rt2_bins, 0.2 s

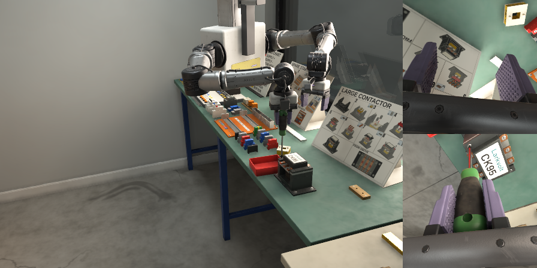R 578 -309 255, 0 0 -100, 67 74 0, 31. L 573 -106 258, 1 -6 -100, -99 -13 0, 75. Base. Camera 1372 -1295 763, -73 55 -40, 63 78 -7

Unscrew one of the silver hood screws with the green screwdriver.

0 129 129 128 128 127 220 255 128 128 128 128 128 128 52 128 128 128
